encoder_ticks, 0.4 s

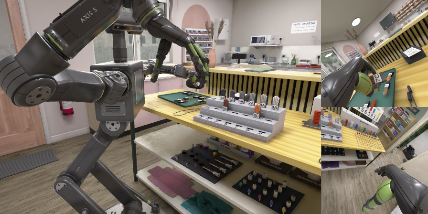R joints 54 108 -7 114 111 -93 20, 288 -423 352, 0 0 -100, 100 0 0, 96, tips 15 -12 123, 21 106 124, 4 106 125, -13 107 122, -28 104 102. L joints 68 90 -70 134 17 -100 96, 406 506 182, 33 47 -82, -42 -70 -57, 15, tips 15 -25 124, 15 -67 125, 7 -45 62, -10 -43 56, -22 -42 51. Torso joints 390. Base. Camera 297 -912 421, -10 95 -28, 99 10 -2
2665,3282,1967,3340,3306,994,2277,96,15,-12,123,21,106,124,4,106,125,-13,107,122,-28,104,102,2823,3073,1254,3569,2245,913,3145,15,15,-25,124,15,-67,125,7,-45,62,-10,-43,56,-22,-42,51,390,0,0,2048

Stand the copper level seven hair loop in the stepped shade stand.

2668,3281,1965,3341,3305,993,2277,96,15,-12,123,21,106,124,4,106,125,-13,107,122,-28,104,102,2920,2902,1236,3558,2216,849,2929,0,15,-36,121,16,-56,122,7,-44,63,-10,-43,56,-22,-42,51,391,0,0,2048
